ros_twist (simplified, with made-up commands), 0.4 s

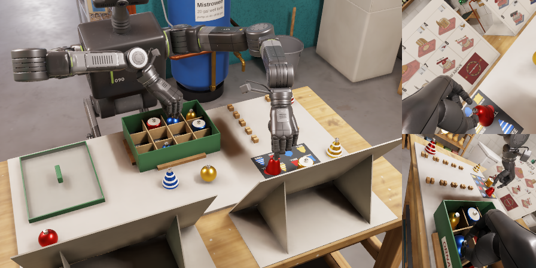R 401 67 942, 2 3 -100, 71 71 4, 2, tips 15 33 124, 16 57 126, 6 44 67, -10 41 60, -22 40 54. L 706 278 953, 4 -2 -100, -94 34 -4, 11, tips 15 -28 125, 15 -65 126, 6 -43 74, -10 -40 66, -21 -39 59. Base. Camera 1575 -297 1852, -72 28 -63, 37 93 -1

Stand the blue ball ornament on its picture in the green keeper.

right_twist: {linear: {x: 0.001, y: 0.000, z: 0.006}, angular: {x: 0.00, y: 0.00, z: 0.00}}
right_gripper: {position: 0.007}
right_thumb: {thumb_x: -0.001, thumb_y: -0.009, thumb_z: 0.000}
right_index: {index_x: -0.003, index_y: 0.010, index_z: -0.002}
right_middle: {middle_x: 0.000, middle_y: 0.000, middle_z: 0.000}
right_ring: {ring_x: 0.000, ring_y: 0.000, ring_z: 0.000}
right_little: {little_x: 0.000, little_y: 0.000, little_z: 0.000}
left_twist: {linear: {x: 0.001, y: -0.001, z: -0.022}, angular: {x: 0.00, y: 0.00, z: 0.00}}
left_gripper: {position: 0.000}
left_thumb: {thumb_x: 0.000, thumb_y: -0.015, thumb_z: 0.000}
left_index: {index_x: 0.003, index_y: 0.020, index_z: 0.001}
left_middle: {middle_x: 0.000, middle_y: 0.000, middle_z: 0.000}
left_ring: {ring_x: 0.000, ring_y: 0.000, ring_z: 0.000}
left_little: {little_x: 0.000, little_y: 0.000, little_z: 0.000}
cmd_vel: {linear: {x: 0.000, y: 0.000}, angular: {z: 0.000}}
